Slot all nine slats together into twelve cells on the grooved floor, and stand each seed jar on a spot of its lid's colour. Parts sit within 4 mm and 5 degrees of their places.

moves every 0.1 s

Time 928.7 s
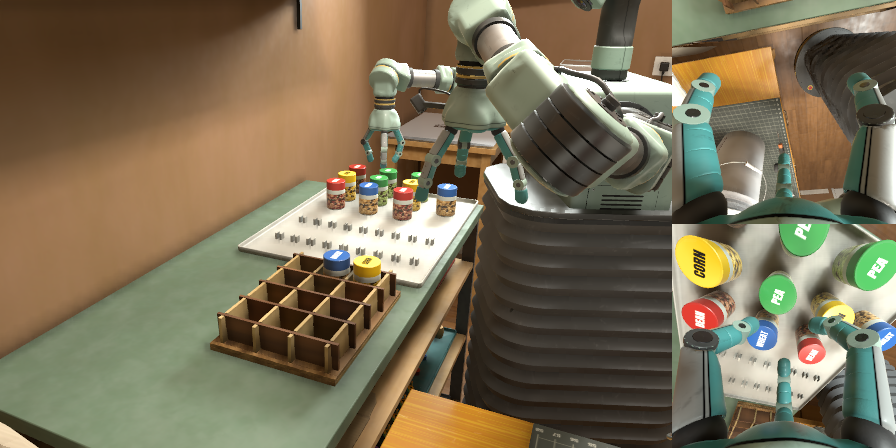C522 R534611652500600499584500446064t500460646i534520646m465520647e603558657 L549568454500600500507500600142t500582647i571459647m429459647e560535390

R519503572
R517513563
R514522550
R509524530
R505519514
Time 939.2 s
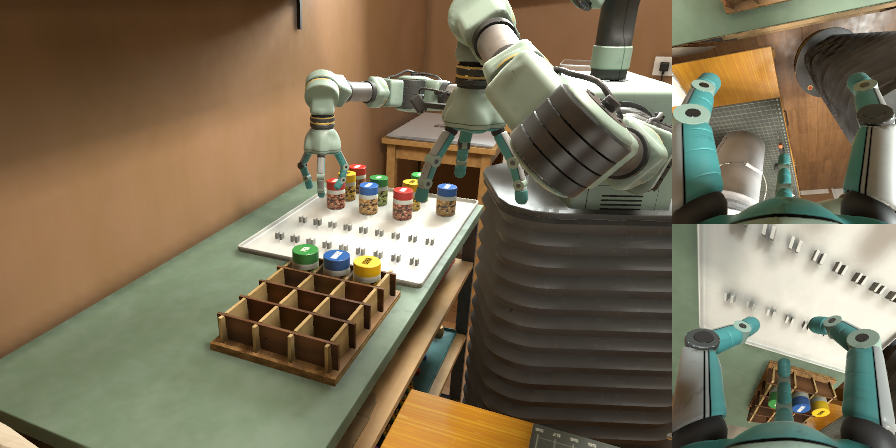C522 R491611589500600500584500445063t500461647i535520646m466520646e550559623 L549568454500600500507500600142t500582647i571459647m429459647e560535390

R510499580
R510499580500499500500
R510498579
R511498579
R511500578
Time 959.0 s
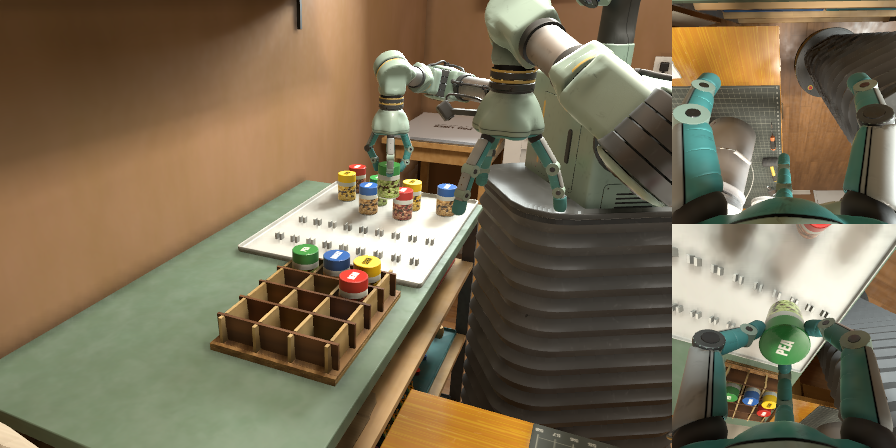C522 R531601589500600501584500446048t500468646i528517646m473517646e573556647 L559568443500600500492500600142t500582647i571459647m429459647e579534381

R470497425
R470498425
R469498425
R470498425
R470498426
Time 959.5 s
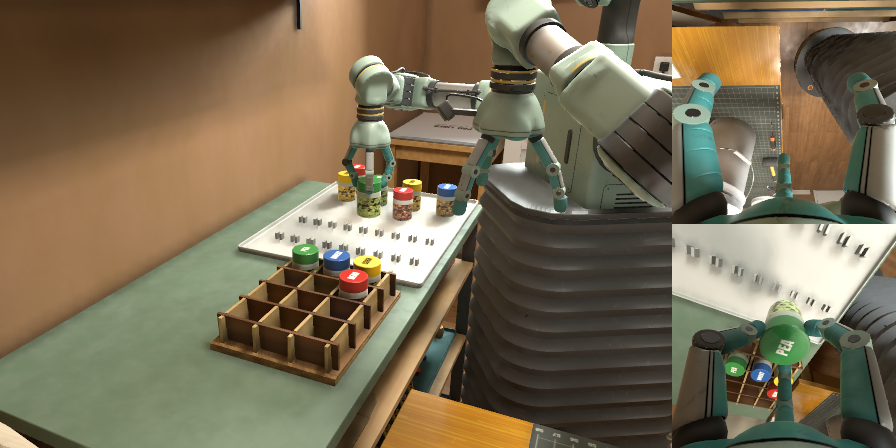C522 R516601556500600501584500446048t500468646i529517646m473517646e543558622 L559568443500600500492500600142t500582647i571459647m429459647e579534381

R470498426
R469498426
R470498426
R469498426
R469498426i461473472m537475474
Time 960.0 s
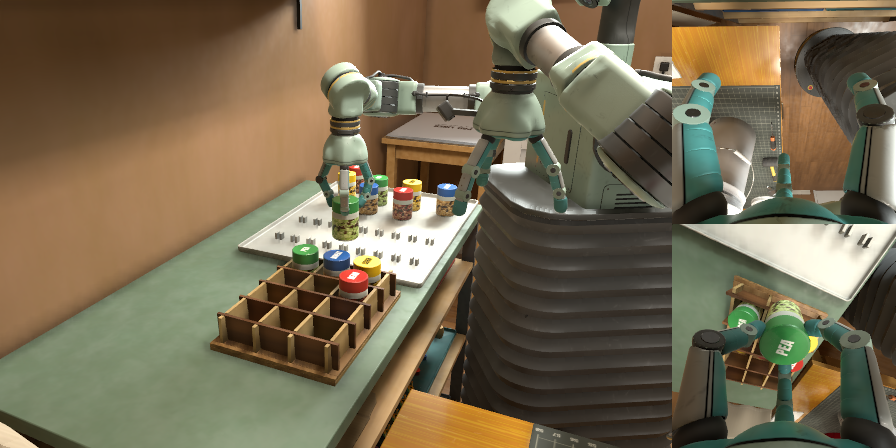C522 R502601522501600501584500446048t500468646i529517646m473517646e526556590 L559568443500600500492500600142t500582647i571459647m429459647e579534381

R470499428
R473507435
R478514447
R485519467
R493517485
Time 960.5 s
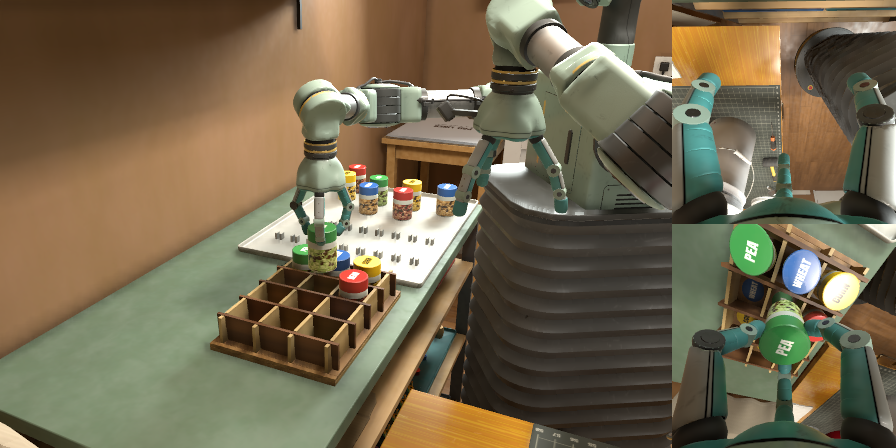C522 R492606497501600501584500446048t500468646i529517646m473516646e523556560 L559568442500600500492500600142t500582647i571459647m429459647e579534381

R498511498
hold
hold
R501498501
hold
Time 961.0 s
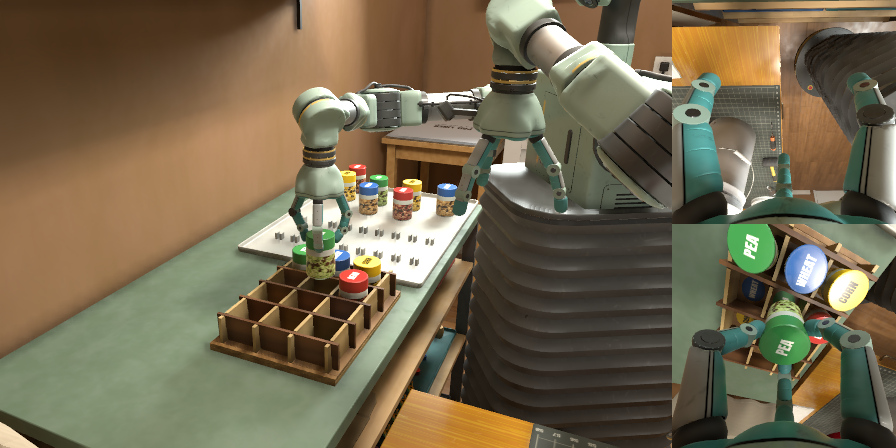C522 R491608497500600500584500446048t500468646i529517646m473516646e523558559 L559568443500600500492500600142t500582647i571459647m429459647e579534381

hold
hold
R501498503
R502498504
hold
hold
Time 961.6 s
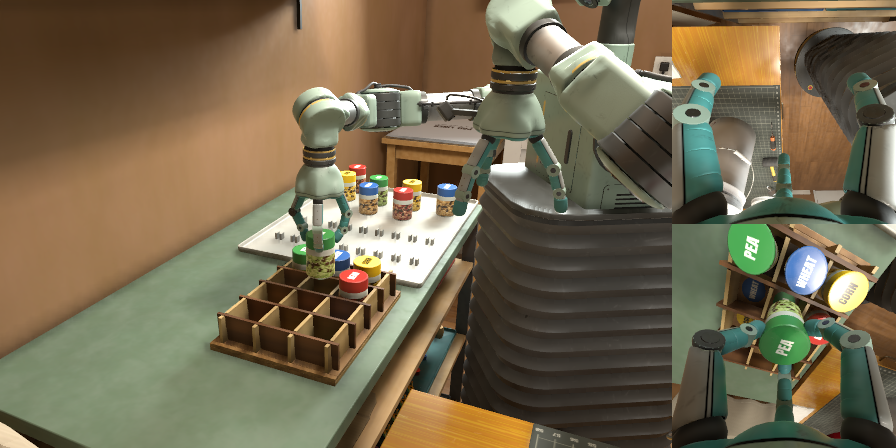C522 R491608498500600500584500446048t500468646i529517646m473516646e523558560 L559568443500600500492500600142t500582647i571459647m429459647e579534381

hold
R501508501
R501518500
R501528501
R501530501
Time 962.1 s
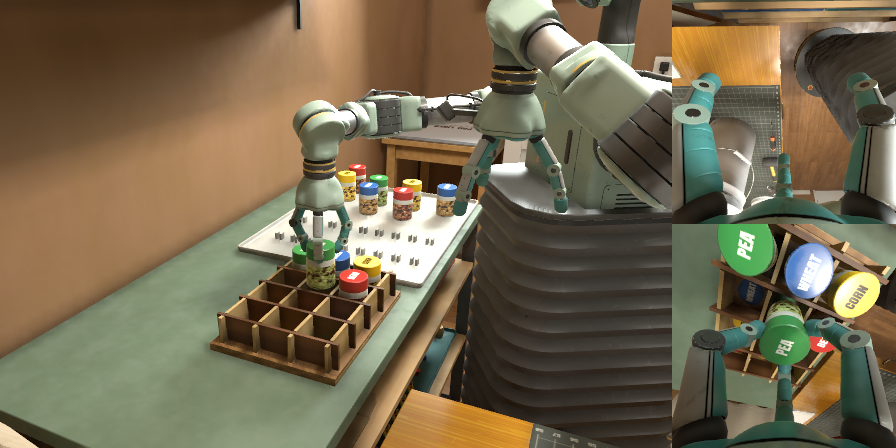C522 R491615497500600500584500446048t500468646i529517646m473516646e524562560 L559568443500600500492500600142t500582647i571459647m429459647e579534381

R501531501
R501530501
R501524501
R501516501t500526489i468479481m529480483
Rt500509497i488492496m511493496
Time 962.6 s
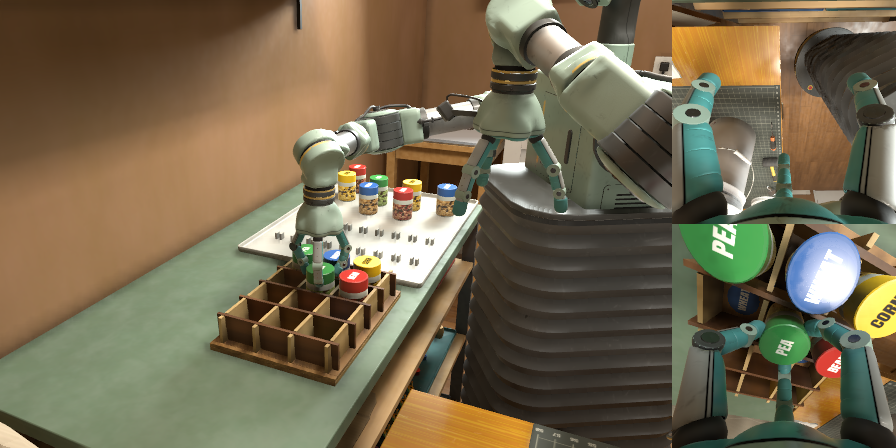C522 R491627497500600500584500446049t500468646i529517646m473516646e525570560 L559568443500600500492500600142t500582647i571459647m429459647e579534381

Rt500499500i501500500m499500500
Rt500498500i502501500m498501500
Rt500498500i503501500m498502500
Rt500497500i503502500m497502500
Rt500495500i504502500m495503500
hold
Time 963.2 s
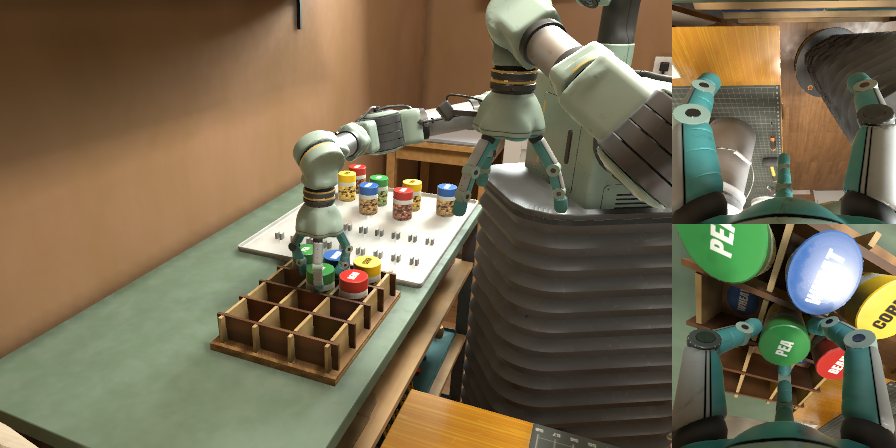C522 R491627497500600500584500446059t500463646i533519647m469519646e525570560 L559568443500600500492500600142t500582647i571459647m429459647e579534381

R502496501m497501500
R502486502
R502473504
R504460515e497480514
R507455529
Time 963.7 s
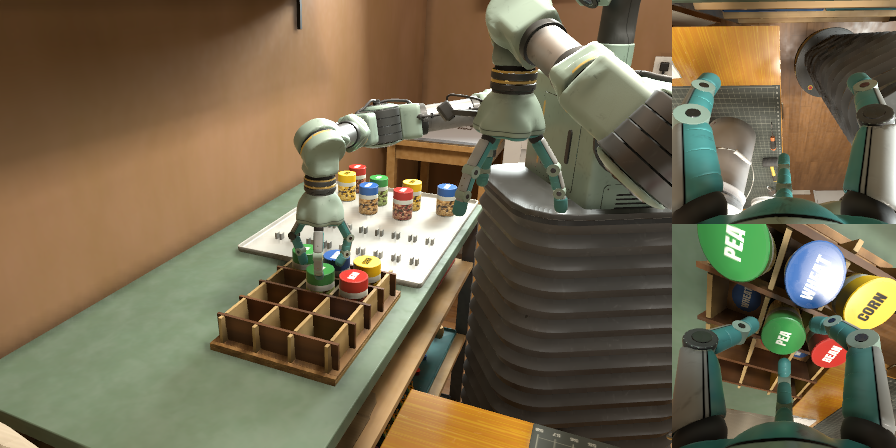C522 R492620499500600500584500446064t500460646i535520647m466520646e524566561 L559568443500600500492500600142t500582647i571459647m429459647e579534381

R511465551
R515480567
R517493577
R518498579
R519499579
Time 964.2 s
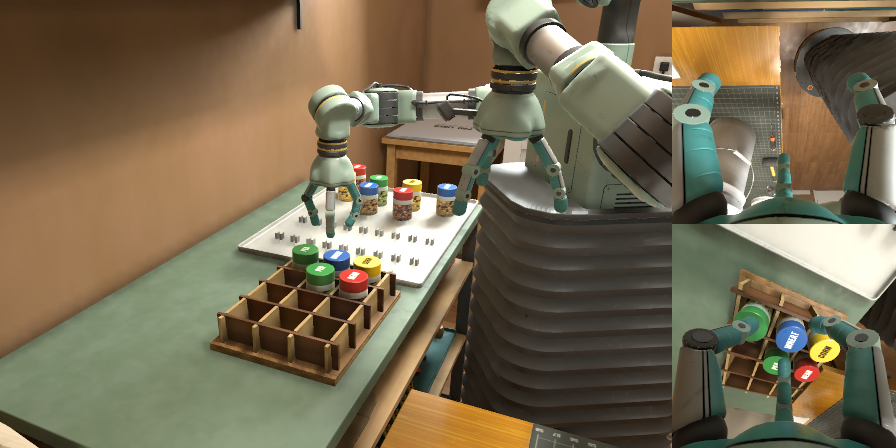C522 R498611526499600500584501446064t500460646i535520647m466520646e527562590 L559568443500600500492500600142t500582647i571459647m429459647e578534381

R519499579
R518499578
R518499578e537502564
R518499579
R518499579
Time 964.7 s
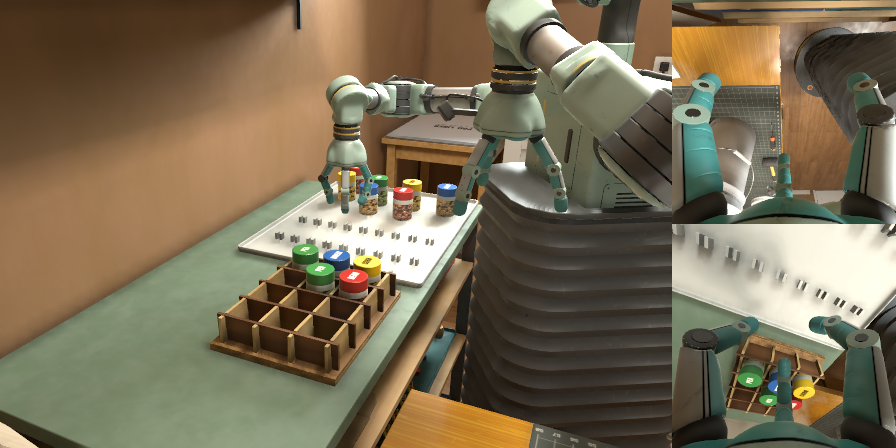C522 R505611561499600500584500446064t500460646i535520647m466520646e542562621 L559568443500600500492500600142t500582647i571459647m429459647e579534381

R518499579
R518499578
R518499578
R518499578
R518499578
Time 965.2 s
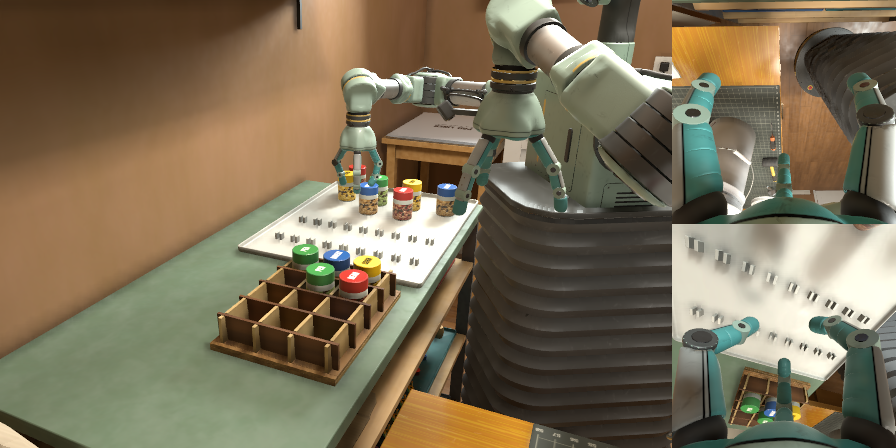C522 R513611596500600500584500446064t500460646i535520647m466520646e566559643 L559568443500600500492500600142t500582647i571459647m429459647e579534381

R518499578
R518500577
R518503576
R516512566
R513521554
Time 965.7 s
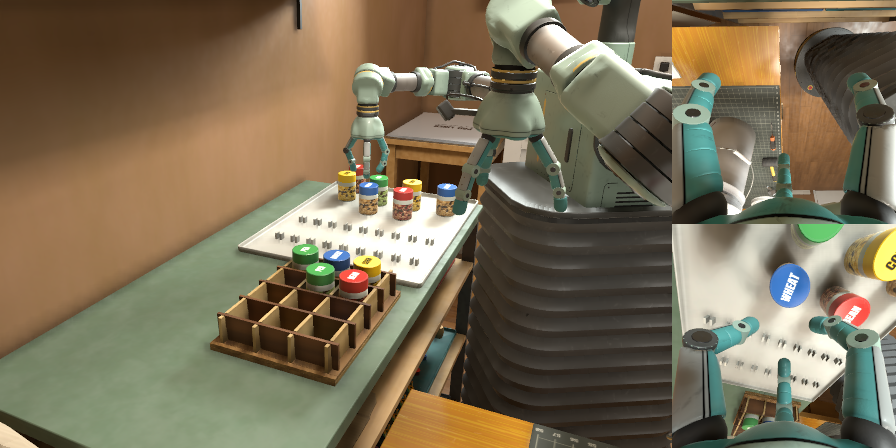C522 R520613630500600499584500446064t500460646i535520647m466520646e587557653 L559568443500600500492500600142t500582647i571459647m429459647e579534381

R509524533
R504520516
R502511504
hold
hold
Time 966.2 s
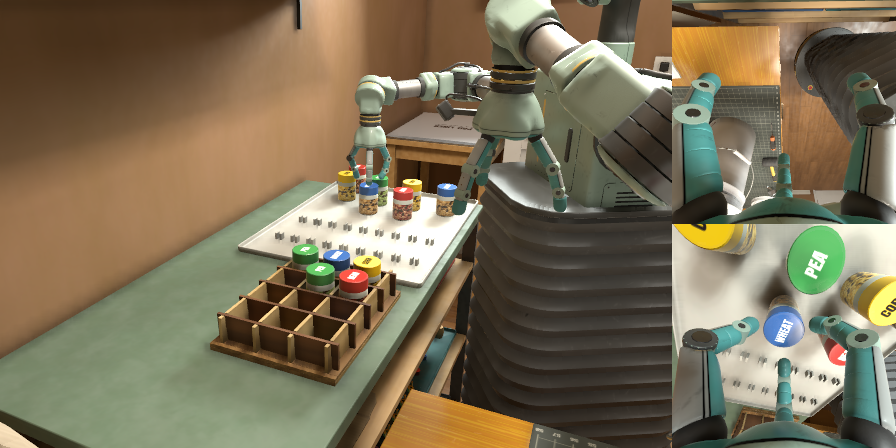C522 R522621639500600500584500446064t500460646i535520647m466520646e591557654 L559568443500600500492500600142t500582647i571459647m429459647e579534381

hold
R501499499
hold
R501503499
R501511500
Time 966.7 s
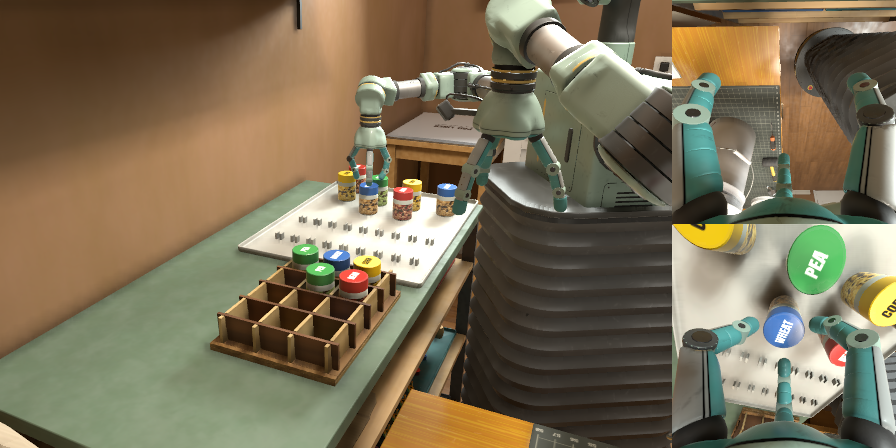C522 R522621639500600500584500446064t500460646i535520647m466520646e591557654 L559568443500600500492500600142t500582647i571459647m429459647e579534381

R502518500t500504500i496497500m504497500
R501522500
R501517499t500504500i496497500
R501510499t500504500i496498500m504498500
Rt500504500i495498500m499500500
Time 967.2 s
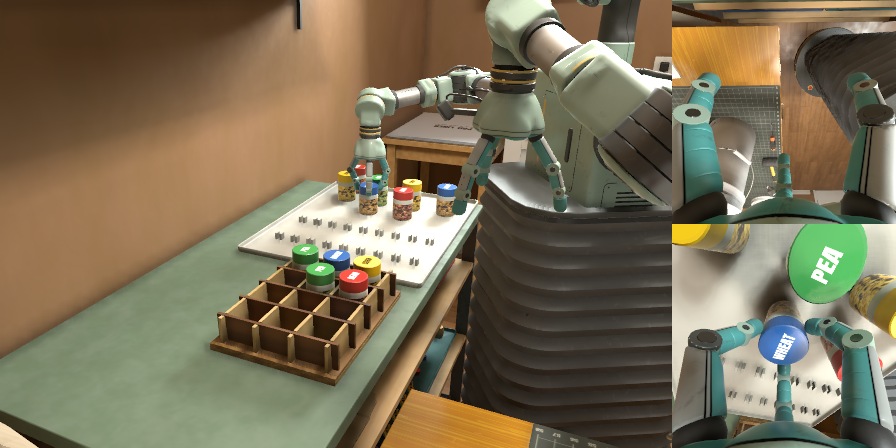C522 R522629639500600500584500446055t500465646i531517647m469518646e591559654 L559568443500600500492500600142t500582647i571459647m429459647e579534381

Rt500504500i496498500m499500500
Rt500505499i492496498m508495498
Rt500518493i477486489m526485489
Rt500530486i464479477m539478477
Rt500533484i461477473m541477473
Ri461478474m540477474
hold
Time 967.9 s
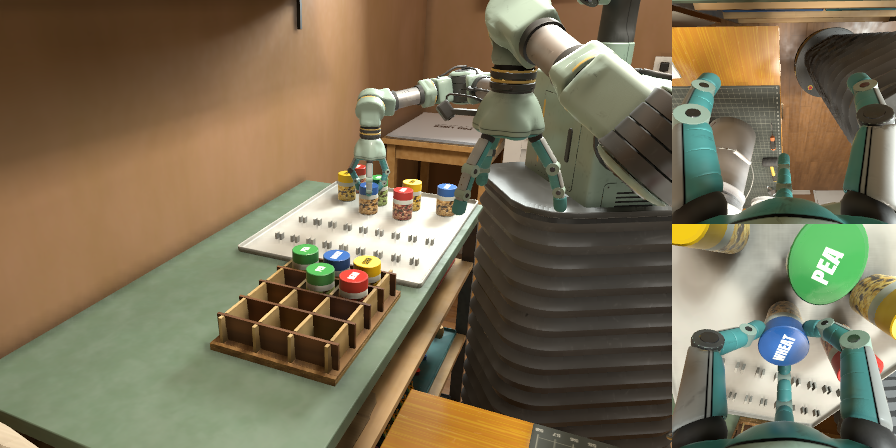C522 R522630639500600500584500446048t500468645i527516646m472517646e591559654 L559568443500600500492500600142t500582647i571459647m429459647e579534381

Rt500531485
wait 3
R501497498
R501497497
hold
hold
R501497499
hold
hold
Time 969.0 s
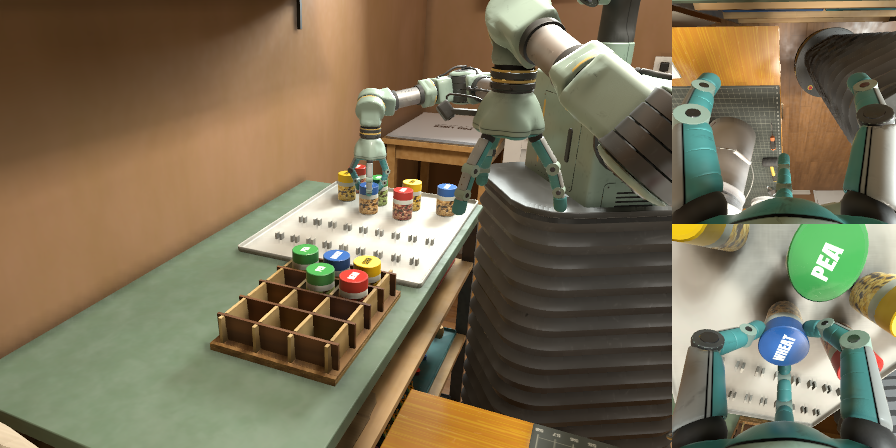C522 R523629639500600500584500446048t500468645i527516646m472517646e591559654 L559568443500600500492500600142t500582647i571459647m429459647e579534381

R501489500
R501477499
R500457498
R499441495
R495436482
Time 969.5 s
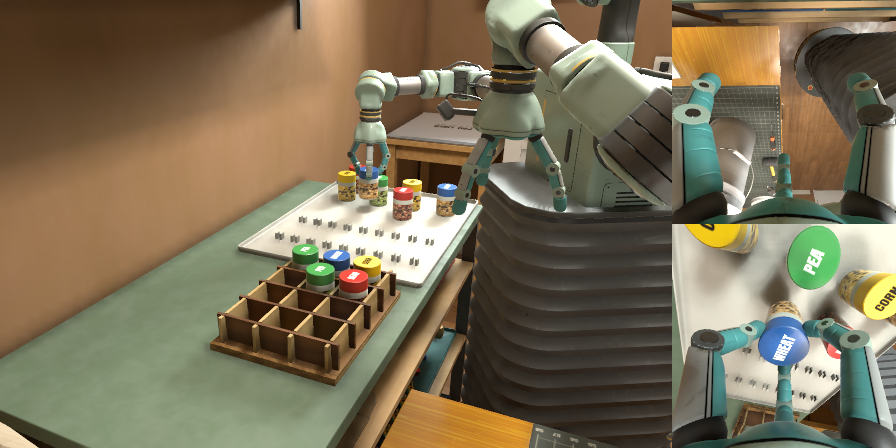C522 R522614638499600500584500446048t500468645i527516646m472517646e591557654 L559568443500600500492500600142t500582647i571459647m429459647e579534381

R490440466
R483457447
R479475436
R476489429e447499477 Le500500500
R476496427
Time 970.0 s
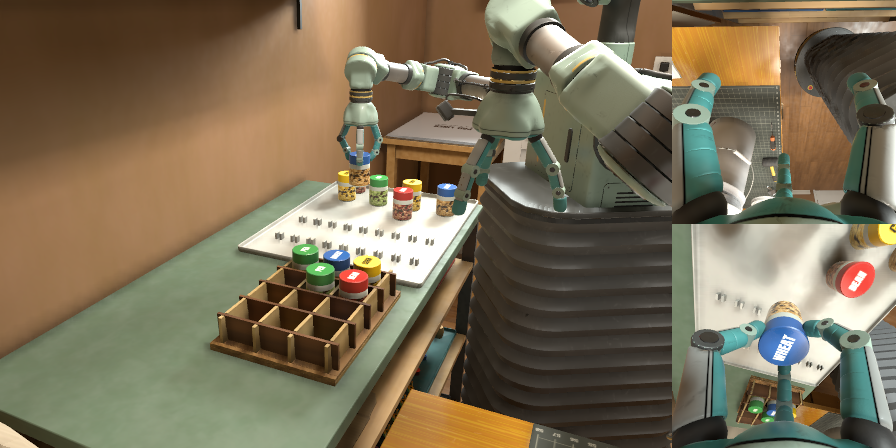C522 R513601614500600500584500446048t500468645i527516646m472517646e576555649 L559568443500600500492500600142t500582647i571459647m429459647e579534381

R476497427
R477498426
R477498427
R476498427
R476498427
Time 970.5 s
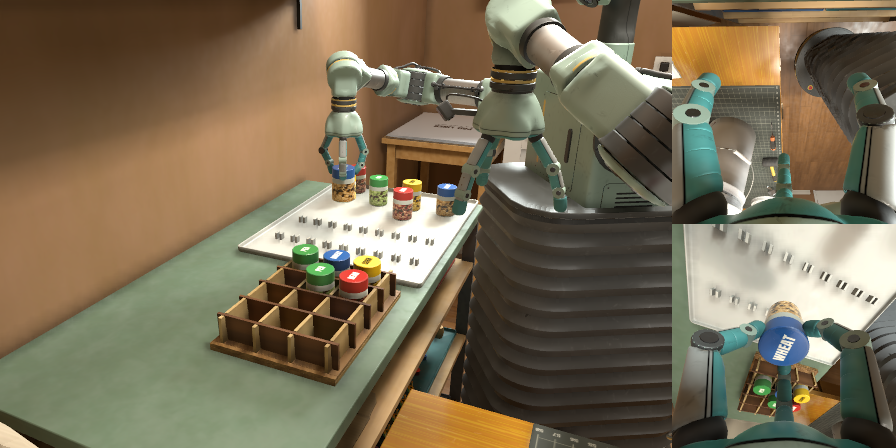C522 R502601581500600500584500446048t500468645i527516646m472517646e552556633 L559568443500600500492500600142t500582647i571459647m429459647e579534381

R476498427
R476498428
R476498428
R476498428
R477498428
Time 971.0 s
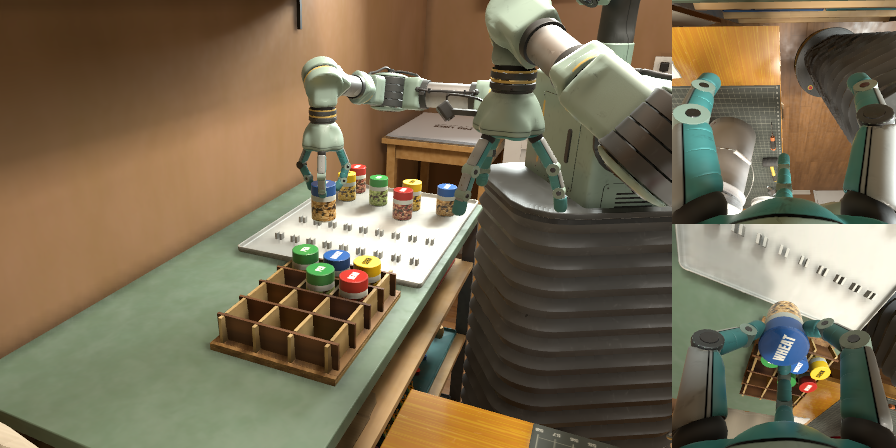C522 R491601549500600500584500446048t500468645i527516646m472517646e533556607 L559568443500600500492500600142t500582647i571459647m429459647e579534381

R477498428m539476474
R476498428
R476498428
R477499429
R480505437
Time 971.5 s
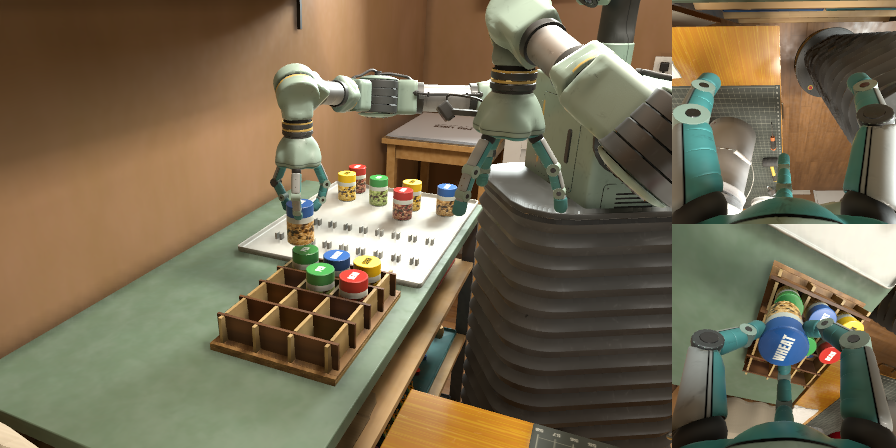C522 R480601516501600500584500446048t500468645i527516646m471517646e524553574 L559568443500600500492500600142t500582647i571459647m429459647e579534381

R483513448
R489518467e502513452 Le499502500
R495518484
R499512497
hold
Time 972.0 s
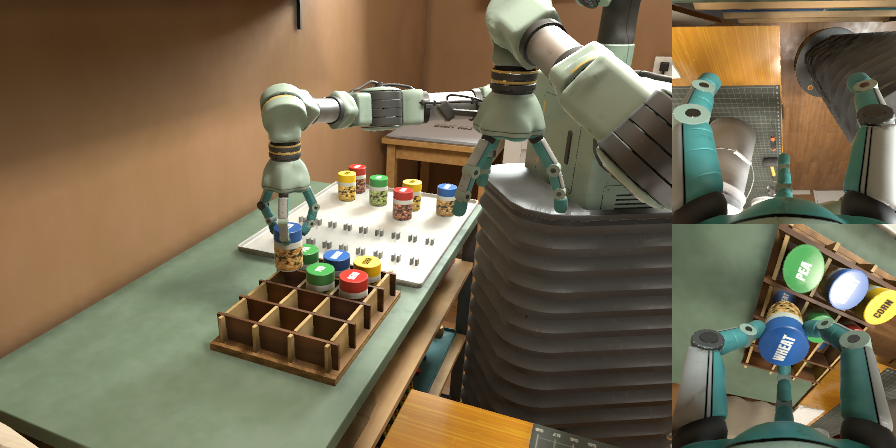C522 R476608504500600500584500446048t500468645i527516646m471517646e524557556 L559568443500600500492500600142t500582647i571459647m429459647e578534381

hold
hold
hold
hold
hold
R501499503
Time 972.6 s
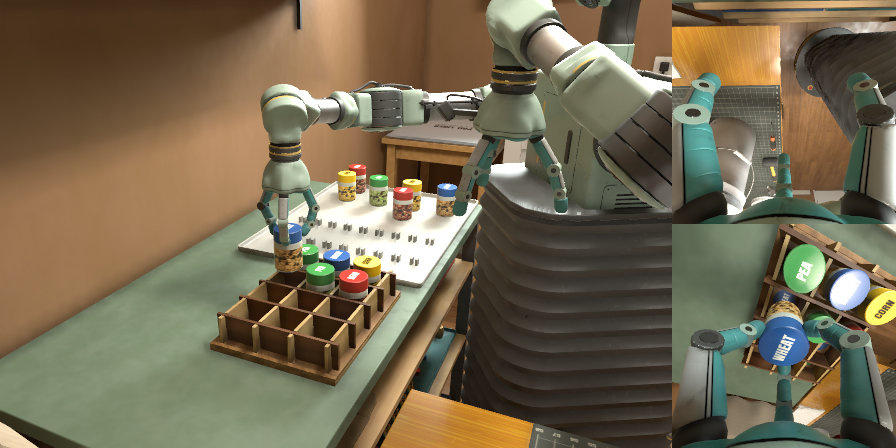C522 R475608504500600500584500446048t500468645i527516646m471517646e524557556 L559568443500600500492500600142t500582647i571459647m429459647e579534381

hold
R502499503
hold
hold
hold
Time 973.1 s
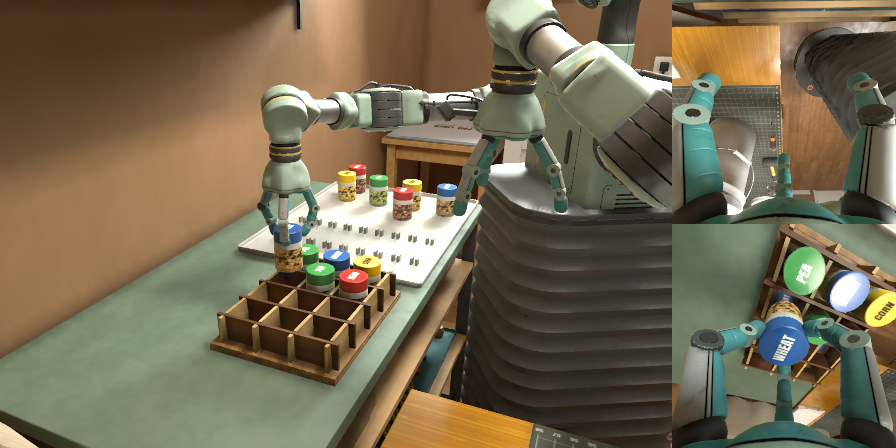C522 R475608505500600500584500446048t500468645i527516646m471517646e524557556 L559568443500600500492500600142t500582647i571459647m429459647e579534381

R502507501i462477475
R502517502
R502527502
R502531502e501517497
R502532501e502518496
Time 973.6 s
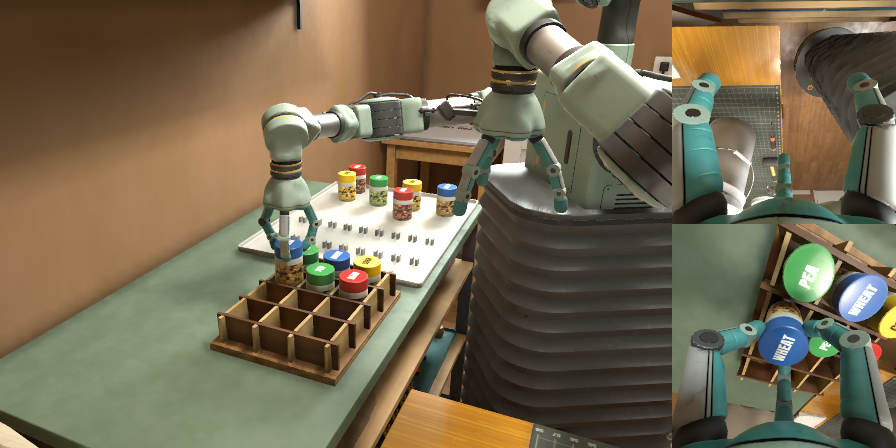C522 R476618505500600500584500446048t500468645i527516646m472517646e524563557 L559568443500600500492500600142t500582647i571459647m429459647e579534381

R502531501e502517495
R502523501
R502516501t500524490i470482483m531481483
Rt500509497i489493496m511493496
Rt500499500i501500500m499500500
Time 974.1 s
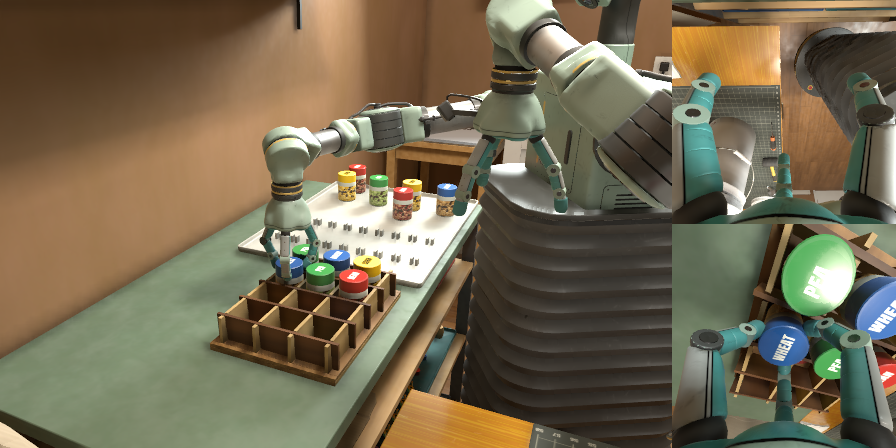C522 R476627505500600500584500446050t500467646i528516646m471517646e525568556 L559568443500600500492500600142t500582647i571459647m429459647e579534381

Rt500498500i501501500m498501500
Rt500497500i502502500m498501500
Rt500497500i503502500m497502500
Rt500495500i505503500m496502500
Rt500497500m497502500
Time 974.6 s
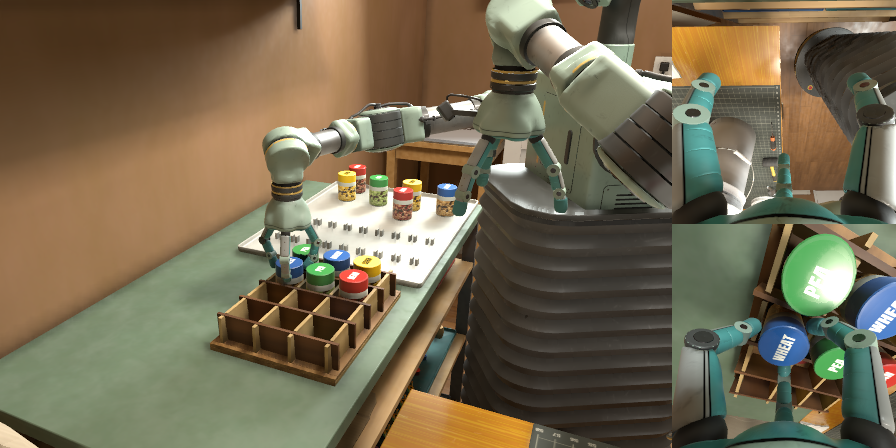C522 R476627505500600500584500446061t500462646i533519646m467519646e525568556 L559568443500600500492500600142t500582647i571459647m429459647e579534381

R502496501t500498500
R502486501t500499501
R502473504
R506460515
R511455530
